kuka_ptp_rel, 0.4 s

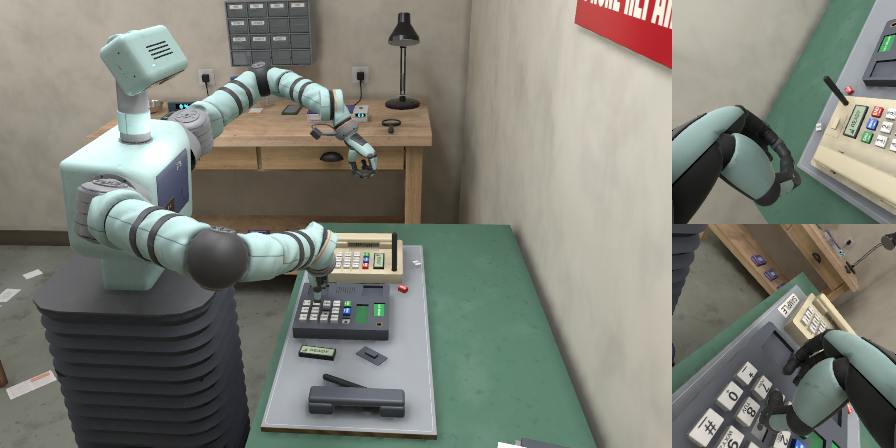R joints 86 57 -91 111 114 -40 -19, 415 -64 63, 0 0 -100, 0 100 0, 12, tips 14 22 91, 14 57 91, 5 36 62. L joints 92 88 -81 117 101 -58 45, 496 252 215, 0 0 -100, -91 42 0, 0, tips 15 -34 90, 16 -43 91, 6 -37 57. Torso joints 259. Base. Camera 578 -1141 756, -10 90 -43, 99 10 -3

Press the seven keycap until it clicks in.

R: PTP_REL {A1 -0.83, A2 -0.26, A3 -0.53, A4 0.29, A5 -1.81, A6 1.02, A7 0.40}
R: GRIP(3.3)
R: SET_thumb({thumb_x 0.0, thumb_y 1.1, thumb_z 0.1})
R: SET_index({index_x 0.5, index_y -4.1, index_z 0.2})
L: GRIP(0.2)
